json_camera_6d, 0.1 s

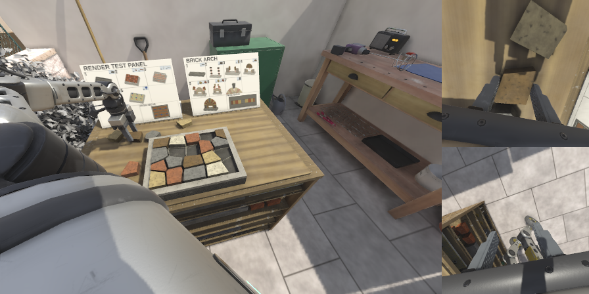R 490 247 166, 0 69 73, 13 72 -68, 58. L -408 -60 678, 0 68 73, -8 -73 68, 52. Base. Head 37 47. Camera 497, 0 -68 -73
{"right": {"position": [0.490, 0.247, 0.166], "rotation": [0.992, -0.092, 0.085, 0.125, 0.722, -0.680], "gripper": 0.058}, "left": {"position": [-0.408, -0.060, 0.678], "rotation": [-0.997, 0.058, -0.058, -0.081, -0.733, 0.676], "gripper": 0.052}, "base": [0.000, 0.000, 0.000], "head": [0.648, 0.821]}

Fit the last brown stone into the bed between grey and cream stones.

{"right": {"position": [0.489, 0.247, 0.166], "rotation": [0.992, -0.092, 0.085, 0.125, 0.722, -0.680], "gripper": 0.058}, "left": {"position": [-0.408, -0.060, 0.678], "rotation": [-0.997, 0.057, -0.057, -0.080, -0.733, 0.676], "gripper": 0.042}, "base": [0.000, 0.000, 0.000], "head": [0.647, 0.821]}
